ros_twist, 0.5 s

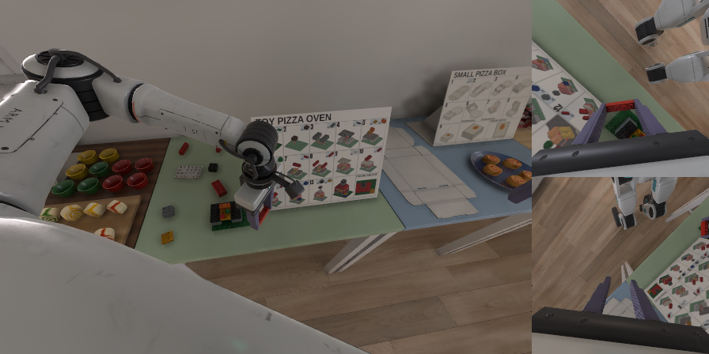R 400 -301 317, 0 0 -100, 46 89 0, 44. L 365 121 77, 0 0 -100, -99 16 -1, 62. Base. Head 20 50. Camera 142 26 533, 60 22 -77, 34 -94 0

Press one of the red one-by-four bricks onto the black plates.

right_twist: {linear: {x: 0.000, y: 0.000, z: 0.000}, angular: {x: 0.00, y: 0.00, z: 0.00}}
right_gripper: {position: 0.044}
left_twist: {linear: {x: 0.000, y: 0.093, z: 0.025}, angular: {x: -0.01, y: 0.01, z: -0.73}}
left_gripper: {position: 0.050}
cmd_vel: {linear: {x: 0.000, y: 0.000}, angular: {z: 0.000}}
head: {pan: 0.00, tilt: 0.00}
